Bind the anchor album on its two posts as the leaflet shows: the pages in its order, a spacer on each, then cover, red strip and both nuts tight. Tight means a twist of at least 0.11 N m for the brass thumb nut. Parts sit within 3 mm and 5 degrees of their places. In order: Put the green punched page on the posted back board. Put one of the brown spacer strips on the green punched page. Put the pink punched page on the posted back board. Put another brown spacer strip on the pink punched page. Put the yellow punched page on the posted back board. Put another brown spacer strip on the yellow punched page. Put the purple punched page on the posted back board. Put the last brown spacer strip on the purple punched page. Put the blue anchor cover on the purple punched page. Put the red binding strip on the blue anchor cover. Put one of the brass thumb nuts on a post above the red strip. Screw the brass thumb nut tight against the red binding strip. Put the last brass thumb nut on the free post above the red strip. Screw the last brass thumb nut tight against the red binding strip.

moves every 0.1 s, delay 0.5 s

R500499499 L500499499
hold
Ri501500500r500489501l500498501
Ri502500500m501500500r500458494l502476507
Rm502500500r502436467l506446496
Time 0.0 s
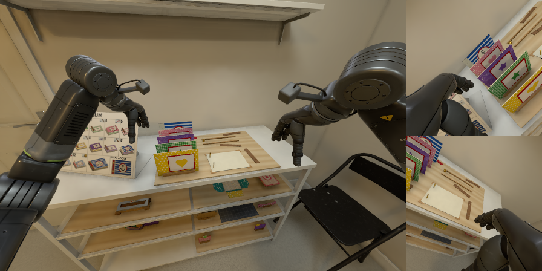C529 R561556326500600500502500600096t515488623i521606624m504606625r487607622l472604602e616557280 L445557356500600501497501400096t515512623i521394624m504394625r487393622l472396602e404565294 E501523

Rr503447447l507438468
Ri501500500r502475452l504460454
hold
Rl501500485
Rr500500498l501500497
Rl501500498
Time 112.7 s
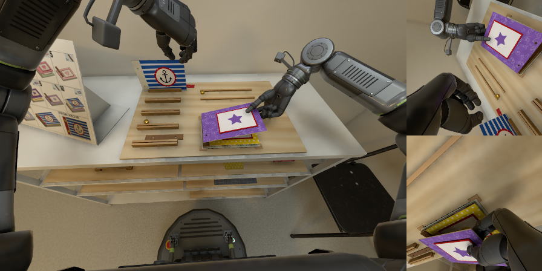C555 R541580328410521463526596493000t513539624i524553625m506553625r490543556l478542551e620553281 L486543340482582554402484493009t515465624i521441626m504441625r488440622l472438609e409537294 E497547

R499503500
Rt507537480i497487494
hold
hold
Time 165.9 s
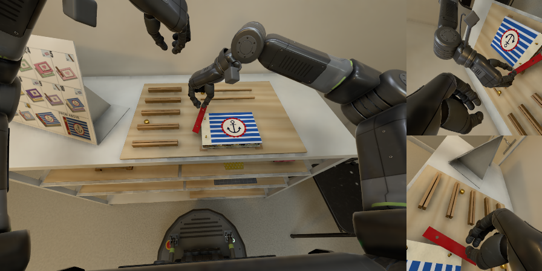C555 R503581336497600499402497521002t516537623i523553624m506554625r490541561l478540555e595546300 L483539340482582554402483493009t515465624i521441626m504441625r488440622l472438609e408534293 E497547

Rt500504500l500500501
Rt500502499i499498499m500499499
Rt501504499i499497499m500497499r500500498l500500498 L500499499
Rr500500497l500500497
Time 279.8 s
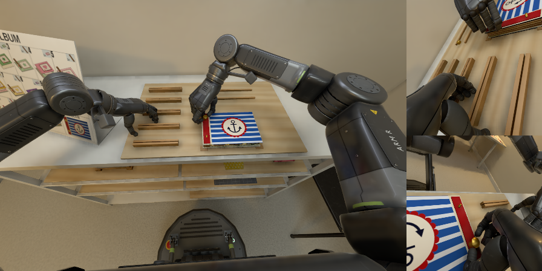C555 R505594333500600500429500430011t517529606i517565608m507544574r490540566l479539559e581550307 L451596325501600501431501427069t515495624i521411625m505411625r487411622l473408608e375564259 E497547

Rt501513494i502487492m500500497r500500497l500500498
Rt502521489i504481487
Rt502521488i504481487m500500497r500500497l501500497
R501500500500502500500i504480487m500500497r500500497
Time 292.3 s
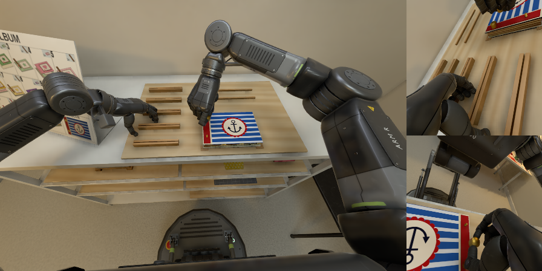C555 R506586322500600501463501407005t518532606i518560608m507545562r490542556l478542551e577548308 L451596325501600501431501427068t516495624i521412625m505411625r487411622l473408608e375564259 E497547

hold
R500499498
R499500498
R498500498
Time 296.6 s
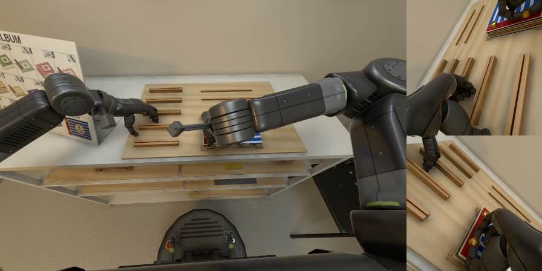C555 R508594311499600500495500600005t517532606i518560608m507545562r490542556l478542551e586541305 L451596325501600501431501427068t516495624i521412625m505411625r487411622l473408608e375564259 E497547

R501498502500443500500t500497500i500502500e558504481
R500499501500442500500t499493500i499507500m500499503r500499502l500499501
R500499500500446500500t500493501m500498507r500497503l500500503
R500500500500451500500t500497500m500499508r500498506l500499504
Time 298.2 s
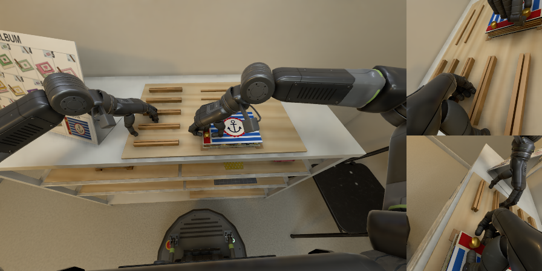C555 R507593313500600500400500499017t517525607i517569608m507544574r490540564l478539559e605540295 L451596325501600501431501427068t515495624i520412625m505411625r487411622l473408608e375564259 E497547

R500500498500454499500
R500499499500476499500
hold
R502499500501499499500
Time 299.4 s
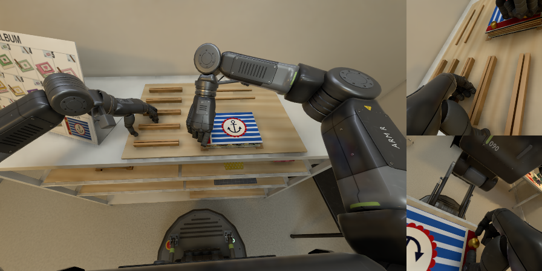C555 R505594312500600500481500402016t517525607i517569608m507544574r490540566l478539560e577548308 L451596325501600501431501427068t516495624i521411625m505411625r487411622l473408608e375564259 E497547

R501499500t501511495i502490494m500500497
hold
Rt501511496i502488495m500500497r500500497l501500497
Rm500500497
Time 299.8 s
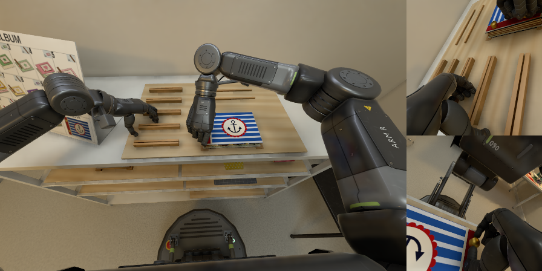C555 R505594312500600500481500402008t518530606i518562607m506544573r490541565l479539559e577548308 L451596325501600501431501427068t516495624i521411625m505411625r487411622l473408608e375564259 E497547

R501499499500501500500i501487494m500500497r500500497
R501500499500505500500m500500497r500500497l500500498
R500500500500522500500t502511494i503487493m500500497l500500498
R500500500500540500500e535499490
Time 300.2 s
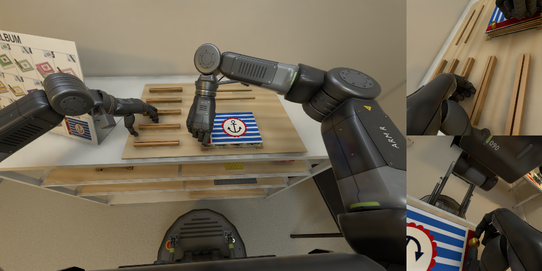C555 R505594313500600500481500402005t517532605i519560606m506544571r490540563l479539557e577548308 L451596325501600501431501427068t516495624i521411625m505411625r487411622l473408608e375564259 E497547

R501500501500550501500m500500497r499501498l500501498
R502500501500551501500e544494482
R503500501500552500500
R503500500501551500500t503510495m500501499r500501499l500501499
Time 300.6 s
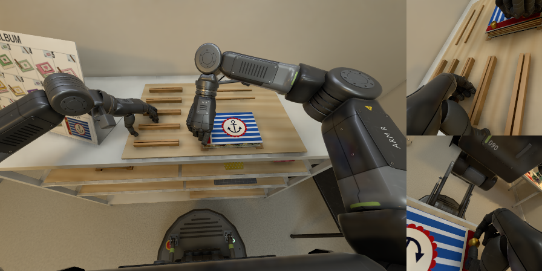C555 R505594313500600500478500402005t517532606i518560607m506544567r491540560l479539554e578548308 L451596325501600501431501427068t516495624i521411625m505411625r487411622l473408608e375564259 E497547

R502500500501549500500e530482481
R502500500500545501500e522474483
R502500500500542501500r500501499l500501499
R502500499500539500500
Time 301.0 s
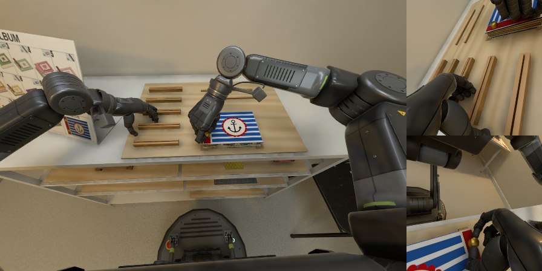C555 R506593313500600500419500441004t516533606i521560608m506544564r490541557l479540552e596546300 L451596325501600501431501427069t516495624i521411625m505411625r487411622l473408608e375564259 E497547

R502500499501538500500e499473494
R502500499500538500500
R501500499500539500500
R501500499500542500500
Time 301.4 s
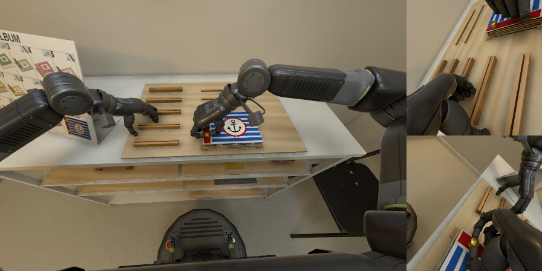C555 R507593313500600500400500497005t516533606i521560608m506545563r490542557l478541551e604539295 L451596325501600501431501427069t515495624i521411625m505411625r487411622l473408608e375564259 E497547

R501500499500546499500t504510495r500501500e470489515
R501500498500550499500
R501500498500552499500e450488521
R501500498500553500500
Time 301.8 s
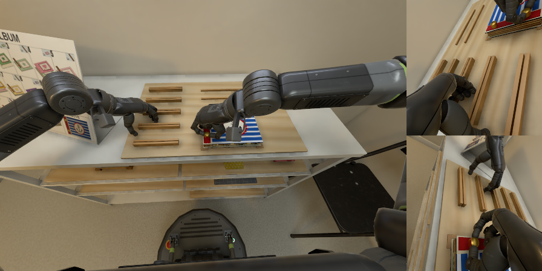C555 R508593313500600500413500549005t517533606i521560608m506545563r490542556l478542551e605529292 L451596325501600501431501427069t515495624i521411625m505411625r487411622l473408608e375564259 E497547

R501500498500553499500e443491516
R500500498500546499500t502507497i499491495
R500500499500528499500t500502499i499498499
R501500499499503499500t500499500i501501500
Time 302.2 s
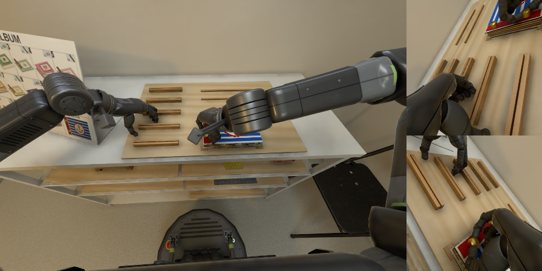C555 R508593312500600500458500591005t517533606i521560608m506545563r490543556l478542550e595526298 L451596325501600501431501427069t515495624i520411625m505411625r487411622l473408608e375564259 E497547

R501500500499474499500t500498500i501501500
R501500501499453499500t500497501i501502500e546503489
R501500501499443500500t500497501i500502500
R501499500500442500500t499493501i499507500m500499503r500499502l500499501e558510479
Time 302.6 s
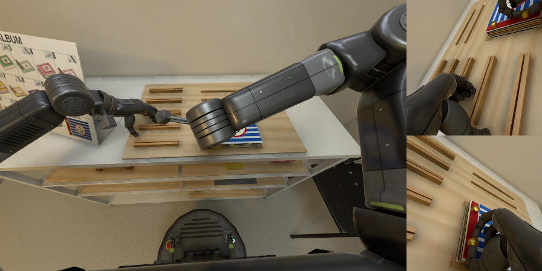C555 R508594311500600501528499596005t518533606i521560608m506545563r490543556l478542550e575524304 L451597325501600501431501427069t516495624i521411625m505411625r487411622l473408608e375564259 E497547

R500498500501447501500t500495500i498506500m500500506r500500504l501498505e549506478
R499499500500451501500t499497499i497504500m500500506r500499504l500498504e536501480 Le500501499
R499498500500455501500t500500499m500500506r500497504l501498506
R499499500500460501500i498500499m500499505r500497504
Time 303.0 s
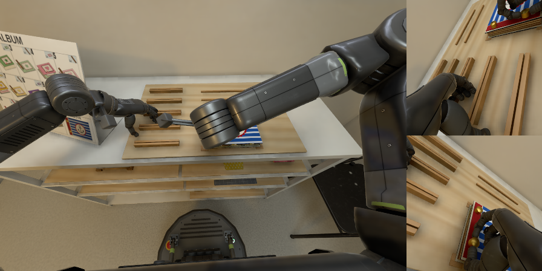C555 R508594311501600500492500600008t518530607i521562608m506545563r490543556l478542550e588525301 L451596325501600501431501427069t516495624i521411625m505411625r487411622l473408608e375564259 E497547

R499499500500462501500i499500500m500499504r500499504l501500504
R499499501500463501500m500500503r500501503l500500502
R499498501500464501500r500500502l500500502e502528506
R499498500500464500500m500500501r500500502e500540510
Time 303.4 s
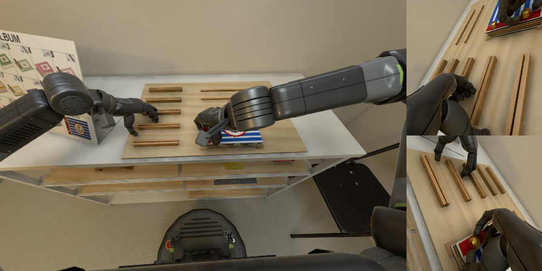C555 R508594312501600500433501574017t517525607i519568608m506544568r490543559l478540554e600526294 L451596325501600501431501427069t515495624i520412625m505411625r487411622l473408608e375564259 E497547

R500500499500461500500
R499500499500454500500
R499500499500448500500
R499500499500445500500e460515522
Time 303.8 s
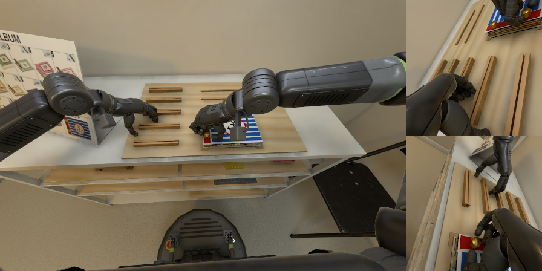C555 R508594313501600501404500528016t517525606i518568608m506543573r490540564l479539559e605529292 L451596325501600501431501427069t515495624i520411625m505411625r487411622l473408608e375564259 E497547

R499500499500442500500
R499499498500441500500e450503520
R500499497500446499500
R501499499501467499500
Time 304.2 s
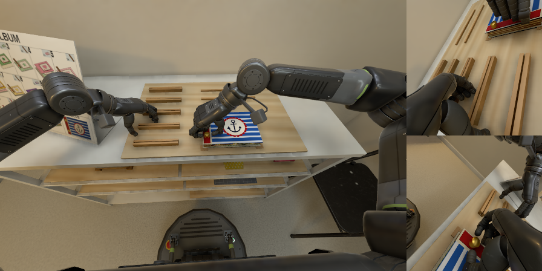C555 R507593313500600501404500473016t517525606i518568608m506544574r490540566l479539560e602543297 L451596325501600501431501427069t515495624i520412625m505411625r487411622l473408608e375564259 E497547

hold
hold
R501499499500500499500
hold
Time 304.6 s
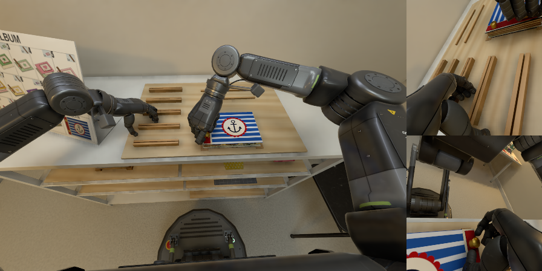C555 R506593313499600500453499412016t517525606i518568608m506544574r490540566l479539560e585548306 L451596325501600501431501427069t515495624i521412625m505411625r487411622l473408608e375564259 E497547

Rt500501500i500499500
Rt500505500i500495500
R500500500
Ri500495500
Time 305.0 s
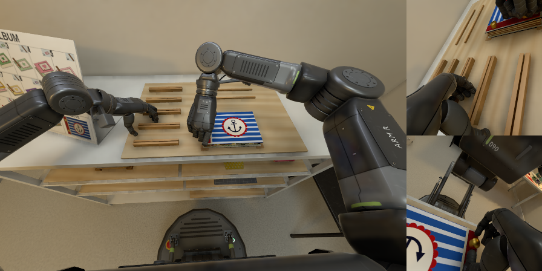C555 R505593312499600500480500402016t517525606i518568608m506544574r490540566l479539560e578548308 L451596325501600501431501427069t516495624i521411625m505411625r487411622l473408608e375564259 E497547

Rt500502500i500495500
Ri500495500
Rt500502500
Rt500501500i500499499
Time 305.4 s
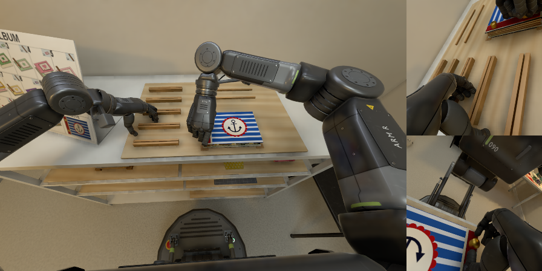C555 R505593312500600500480500402014t517526606i518567608m506544574r490540566l479539560e577547308 L451596325501600501431501427069t516495624i521411625m505411625r487411622l473408608e375564259 E497547

Rt501504498i501494497m500500499r500500499l500500499
Rt501509495i502490494m500500497r500500497l501500497
Rt502512494i503487493
Rm500500497r500500497
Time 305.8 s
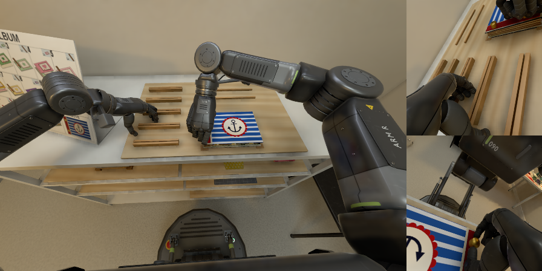C555 R505593312500600500480500402007t517530607i518561609m506543574r490540566l479539560e577548308 L451596325501600501431501427069t516495624i521411625m505411625r487411622l473408608e375564259 E497547

R501498499500502500500t501512495i502486493m500500497r500500497l501500497
R501498500500514500500t501512494m500500497
R501499501501533500500t502512494m500500497r500500497e529498491
R501499501501547500500m500500497r500500497l500500498
R502499501500552501500e544493483
R502499501500552501500i503486492m500500497r499501497l500501498
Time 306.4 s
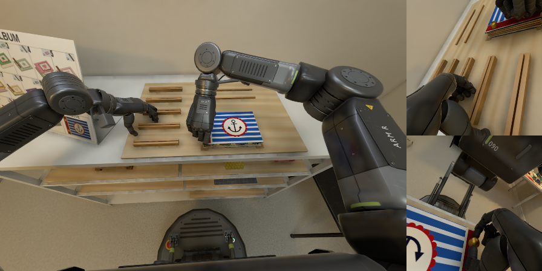C555 R505593312500600500480500402005t517532606i520560608m506543571r490540563l479539557e577548308 L451596325501600501431501427069t516495624i521411625m505411625r487411622l473408608e375564259 E497547

R502499501500552501500
R501499500501550501500e532483480
R501499500501547500500m500501498r500501499l500501499
R501499500500543500500e516468485
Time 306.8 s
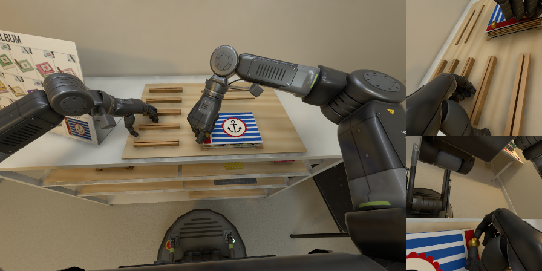C555 R506594313501600500437501422004t517532606i518560608m506543567r491540559l479539554e587548305 L451596325501600501431501427069t515495624i521411625m505411625r487411622l473408608e375564259 E497547

R501499500500540501500
R501499500500538501500m500501499r500501499l500501499
R501499499500538500500e496478497
R501499499500539500500
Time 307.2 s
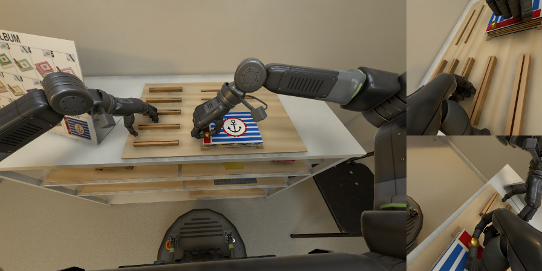C555 R507593313500600501401500483004t517532606i519560608m506543564r490541557l479540552e602543297 L451596325501600501431501427069t515495624i521411625m505411625r487411622l473408608e375564259 E497547

R501499499500540500500
R502499499500544500500e476491512
R502499499500549499500
R501499499500551499500
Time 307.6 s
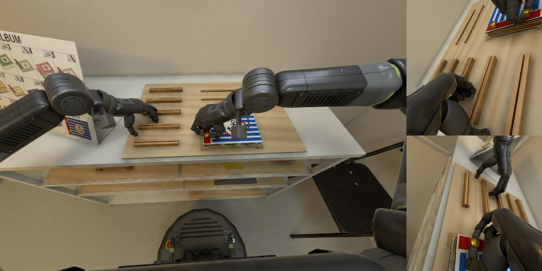C555 R507594313500600500407500538005t517533606i520560608m506545563r490542556l478541551e606532293 L451596325501600501431501427069t515495624i520411625m505411625r487411622l473408608e375564259 E497547

R501500499500553500500e447489519
R501500499500552500500
R501500499500551500500t503510496i501488494r500501500e447494512
R501500499500536500500t501504498i500495498
